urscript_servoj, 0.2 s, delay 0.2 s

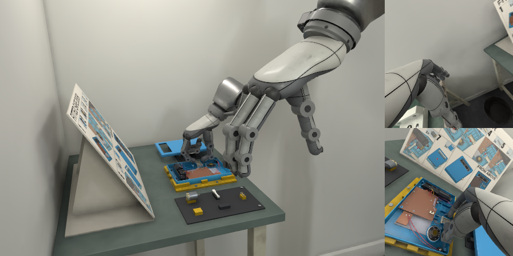R joints 1 49 -24 97 18 -48 49, 554 -484 22, 3 3 -100, 97 -24 2, 6, tips 17 35 122, 18 67 124, 7 47 78, -11 43 70. L joints 69 38 -62 92 -136 79 -114, 673 49 252, 0 0 -100, -100 0 0, 104, tips 9 10 133, 25 -112 135, 6 -113 135, -11 -113 131. Torso joints 856. Base. Camera 924 383 410, -36 -89 -29, -92 39 -4
servoj([0.0134, 0.8604, -0.4103, 1.6976, 0.3205, -0.8370, 0.8591]) # right
rq_move(240) # right
set_thumb([0.017, 0.035, 0.122]) # right
set_index([0.018, 0.067, 0.124]) # right
set_middle([0.007, 0.047, 0.078]) # right
set_ring([-0.011, 0.043, 0.070]) # right
servoj([1.1965, 0.6633, -1.0738, 1.6111, -2.3803, 1.3756, -1.9815]) # left
rq_move(0) # left
set_thumb([0.009, 0.010, 0.133]) # left
set_index([0.025, -0.112, 0.135]) # left
set_middle([0.006, -0.113, 0.135]) # left
set_ring([-0.011, -0.113, 0.131]) # left
set_torso([0.856])
set_base([0.000, 0.000, 0.0000])

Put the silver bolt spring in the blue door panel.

servoj([0.0125, 0.8758, -0.4031, 1.7297, 0.3320, -0.8628, 0.8637]) # right
set_index([0.018, 0.067, 0.123]) # right
set_middle([0.007, 0.047, 0.080]) # right
set_ring([-0.011, 0.044, 0.071]) # right
set_base([0.000, 0.000, -0.0001])
